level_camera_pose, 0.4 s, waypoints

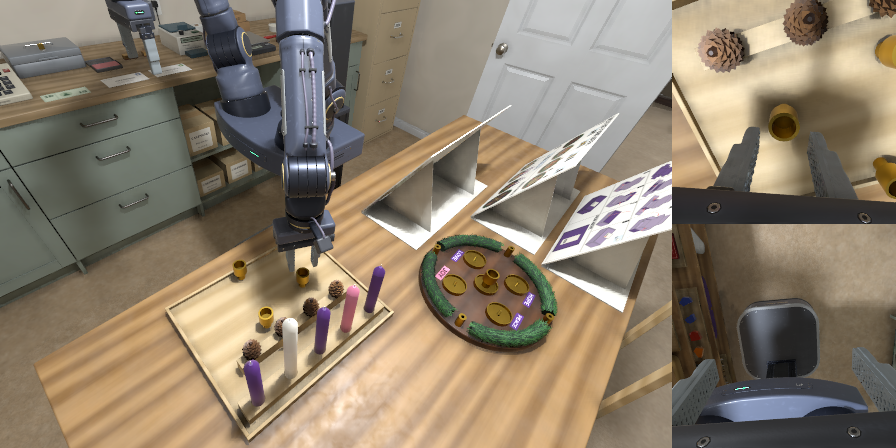R -417 307 818, 0 100 0, -72 0 70, 110. L -22 559 455, -1 100 0, -94 -1 -34, 39. Base. Camera 643, 6 69 72, 100 -9 0
R396577454500600500428500570110 L494640364499600500406499466039 B500500500

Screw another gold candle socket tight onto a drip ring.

L495651363500600500406500466039
